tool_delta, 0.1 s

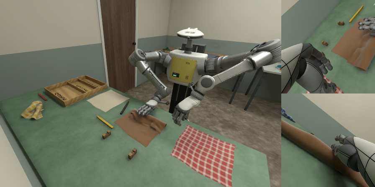R 59 599 693, -36 79 -49, -47 -61 -63, 39, tips 31 105 101, 28 154 105, 5 166 110, -19 156 106. L 232 466 537, 0 100 0, 88 0 47, 32, tips 15 -27 134, 25 -75 135, 6 -75 136, -11 -75 132. Base. Camera 1410, 1 50 87, 100 -3 0

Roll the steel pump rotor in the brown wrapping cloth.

R500493497500499500504t499496505i500500501 L500500500500500500499t500501500i500500500m500500500r500500500 B500500500
